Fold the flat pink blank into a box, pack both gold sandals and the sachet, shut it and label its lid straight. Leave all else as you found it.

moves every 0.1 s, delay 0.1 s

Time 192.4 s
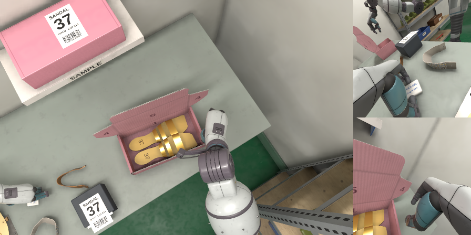C576 R528764308494598516531486594020t521530653i522586654m508554593e561770180 L365812249499600500401499483022t524472633i525412634m509445585e324716147

L499499500m500499497
L499498500
L500497500
L500496500
L500494500
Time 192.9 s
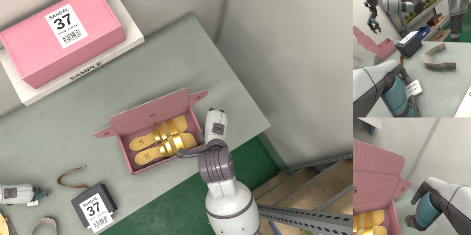C576 R528764308494598516531486594020t521530653i522586654m508554593e561771180 L364811249499600500401499483023t524471633i525412635m509444581e324716147

L500492500
L500489499
L501481498
L503473498e490485495
L509469500500498500500t501497500i501504500e490483497
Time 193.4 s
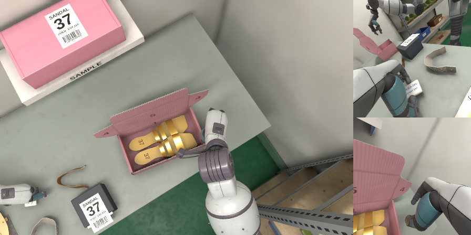C576 R528764308494598516531486594020t521530653i522586654m508554593e561771180 L364805249499600500401499483023t524471633i525412635m509444581e322713145

L516471502500495500500e493485498
L527477509499491500500e497490503
L537481516500488499500e502493509
L545488519500486499500e505496514
L546485522501484500500e506493516
